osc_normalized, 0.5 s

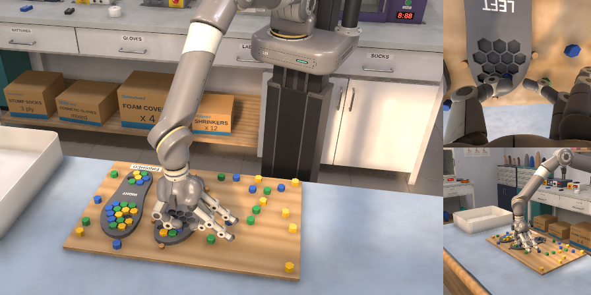R 709 28 38, -3 9 -100, -37 93 9, 17, tips 0 -20 154, 30 122 159, 0 21 160, -30 121 160. Base. Camera 1385 535 862, -71 -42 -56, -52 86 1

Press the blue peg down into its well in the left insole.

[-0.003, 0.007, 0.100, 0.005, 0.007, -0.019, 0.56, 0.000, -0.059, 0.026, 0.000, 0.000, 0.000, 0.000, 0.029, 0.000, 0.000, 0.000, 0.000, 0.000, 0.000, 0.000]
